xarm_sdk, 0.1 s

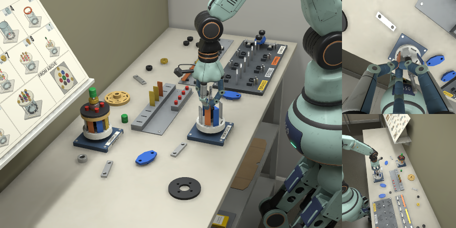R 350 22 129, 2 4 -100, -51 -86 -4, 0, tips 0 -10 146, 6 3 145, -7 4 145. Base. Camera 636 1422 977, -10 -84 -52, -99 15 -4
arm.set_servo_cartesian([350.4, 21.7, 129.2, -177.6, 0.0, -30.4])
arm.set_gripper_position(2)
arm.move_thumb(0.0, -9.9, 146.3)
arm.move_index(6.1, 3.4, 145.3)
arm.move_middle(-6.6, 3.9, 144.7)
base.move(0.0, 0.0, 0.0)

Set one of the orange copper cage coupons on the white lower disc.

arm.set_servo_cartesian([350.6, 21.6, 124.4, -177.6, 0.0, -30.4])
arm.set_gripper_position(0)
arm.move_thumb(0.0, 5.1, 137.4)
arm.move_index(-0.9, -8.5, 138.3)
arm.move_middle(-0.5, -5.2, 138.9)
base.move(0.0, -0.2, 0.0)
